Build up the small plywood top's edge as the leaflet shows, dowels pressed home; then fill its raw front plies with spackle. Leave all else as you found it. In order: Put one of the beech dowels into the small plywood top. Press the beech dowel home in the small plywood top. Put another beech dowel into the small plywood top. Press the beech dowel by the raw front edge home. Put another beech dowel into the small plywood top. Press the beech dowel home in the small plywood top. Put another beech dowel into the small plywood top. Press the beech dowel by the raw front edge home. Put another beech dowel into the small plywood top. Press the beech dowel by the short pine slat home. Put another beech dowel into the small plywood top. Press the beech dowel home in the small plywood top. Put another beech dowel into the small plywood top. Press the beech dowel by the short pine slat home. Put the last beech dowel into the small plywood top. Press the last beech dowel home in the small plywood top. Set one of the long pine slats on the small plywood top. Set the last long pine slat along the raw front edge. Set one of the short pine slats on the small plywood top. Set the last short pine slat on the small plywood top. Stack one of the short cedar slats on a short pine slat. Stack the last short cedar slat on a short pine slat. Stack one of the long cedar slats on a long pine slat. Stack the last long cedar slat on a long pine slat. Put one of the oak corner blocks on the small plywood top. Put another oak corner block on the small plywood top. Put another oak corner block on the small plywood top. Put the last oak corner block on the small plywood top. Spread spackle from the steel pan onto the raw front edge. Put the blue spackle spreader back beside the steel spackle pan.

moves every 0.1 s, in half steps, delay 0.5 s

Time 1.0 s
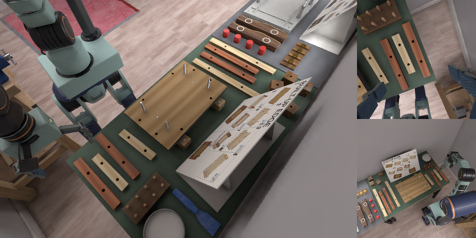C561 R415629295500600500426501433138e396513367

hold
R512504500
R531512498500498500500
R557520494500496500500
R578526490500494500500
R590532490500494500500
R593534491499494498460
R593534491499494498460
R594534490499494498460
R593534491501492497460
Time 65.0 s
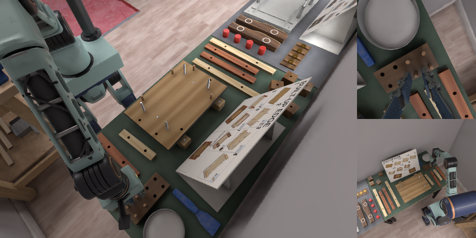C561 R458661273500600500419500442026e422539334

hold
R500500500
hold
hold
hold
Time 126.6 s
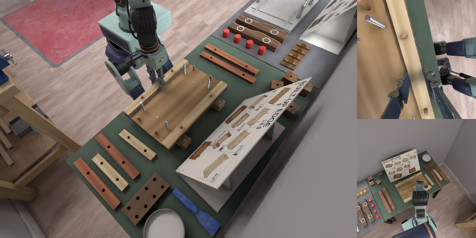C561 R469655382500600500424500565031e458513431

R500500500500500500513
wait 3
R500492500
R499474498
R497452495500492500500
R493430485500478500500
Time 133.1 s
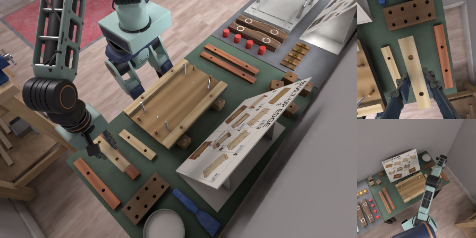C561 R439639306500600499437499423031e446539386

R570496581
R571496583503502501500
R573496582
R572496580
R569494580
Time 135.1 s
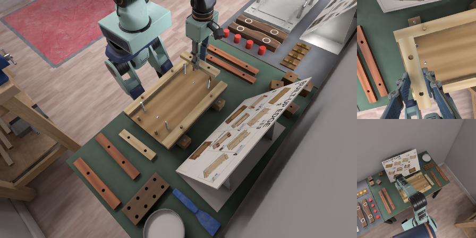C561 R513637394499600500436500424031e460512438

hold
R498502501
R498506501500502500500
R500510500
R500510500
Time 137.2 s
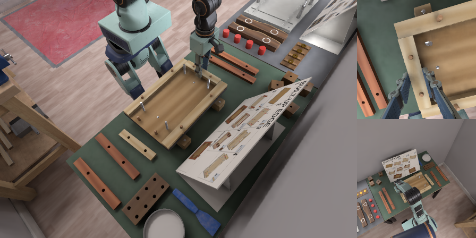C561 R515654397500600500435500424031e470517431

hold
hold
R499498498
R499478498
R494458494
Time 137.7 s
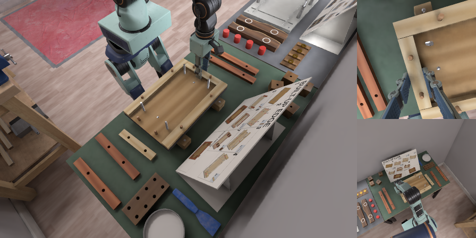C561 R515655397500600500435500424034e471517430

R474454469
R450462441500498500500
R436478424
R432490422500498500500
R431498420
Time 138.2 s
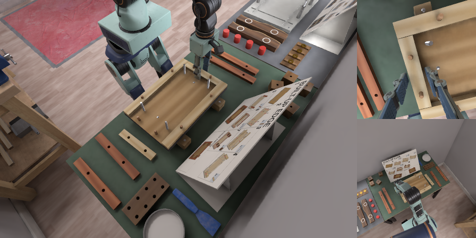C561 R515653396500600500435500424044e470517431

R430502419500498500500
R431504420501498502500
R431506420499498503500
R431506420498498501500
R431504420498498501500
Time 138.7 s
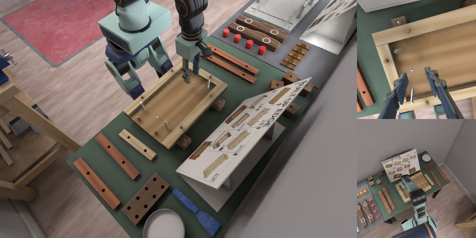C561 R502645382501600500436501423044e462514430

R430504419498498501500
R431504420498498501500
R431504420498498501500
R431506420498498501500e491526450
R431508420498498501500
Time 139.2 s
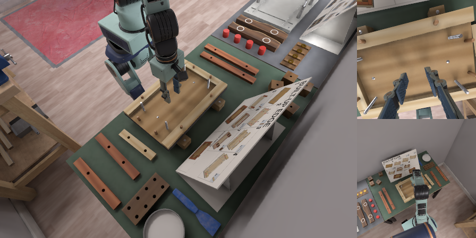C561 R483646360501600501437501422044e459517419

R434512421498498501500
R440528431
R453546445
R474554469
R492550491
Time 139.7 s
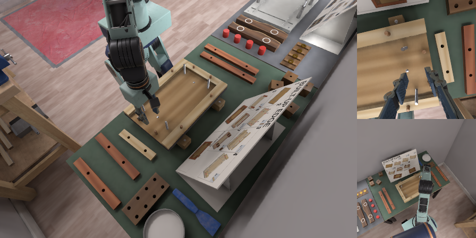C561 R465647338500600501439501421044e455524406

R501530502
R503510501
R503500501500498500500
hold
R500500500
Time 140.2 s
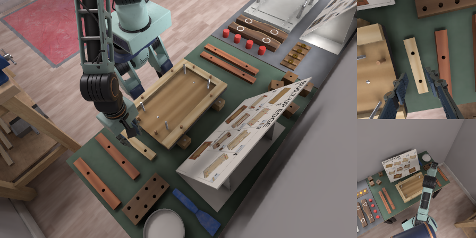C561 R451656321500600501440501420044e451534391

R500504500
R500520500
R500538500
R500542500
R500532500
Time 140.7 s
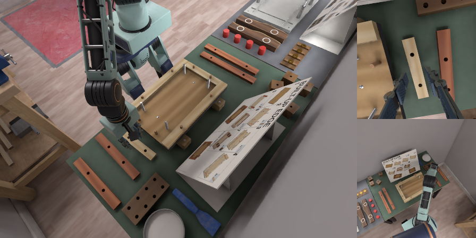C561 R451660321500600500441500419044e451536390

R498520501
R500510500
R500504500
hold
R500500500500500500460
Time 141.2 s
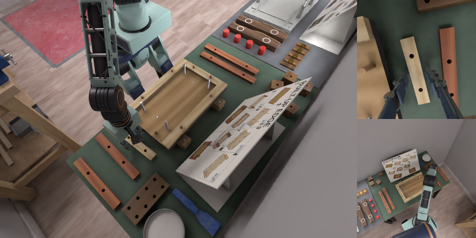C561 R451666321500600501441500419044e451539387

R500500500500500500460
R500500500500500500460
R499500498500500500468
hold
hold
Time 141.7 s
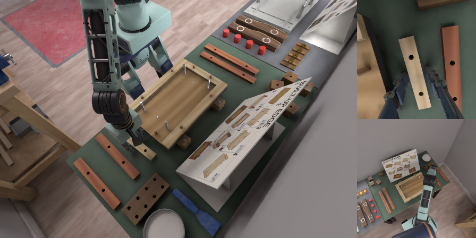C561 R451669321500600500441500419044e451540386

hold
hold
R499478503
R501454502
R502426503500502500500
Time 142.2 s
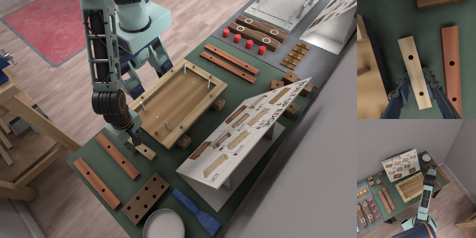C561 R451669321500600500441500419031e451540385

R507410508500504500500
R520406521500504500500
R535416535500504500500
R549440550501506502500
R553466557503506501500
R537504538
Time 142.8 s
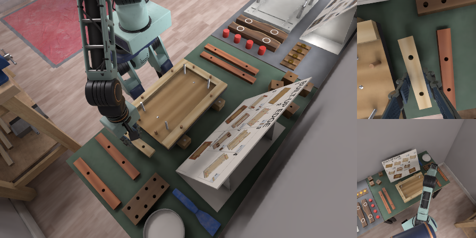C561 R451658322500600500440500420031e451536390

R513532513
R502530499
R500510500
hold
R500500500
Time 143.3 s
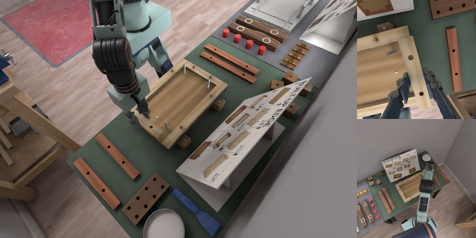C561 R462641333500600500436499423031e454524405

hold
hold
R500504500500502500500
R500508500
R500510500500502500500
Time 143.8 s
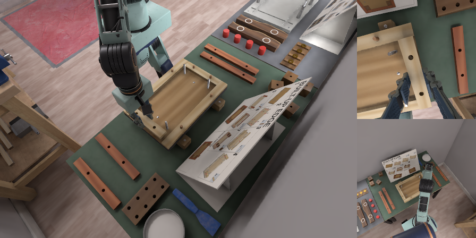C561 R463646334500600500436500423031e455525404

R500510500
R498510501
R500510500
R501508502
hold
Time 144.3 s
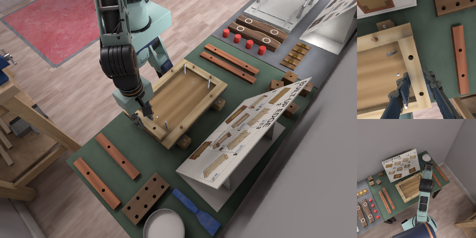C561 R463647334500600500435500424031e455525404

hold
R500498500
hold
hold
R500510500
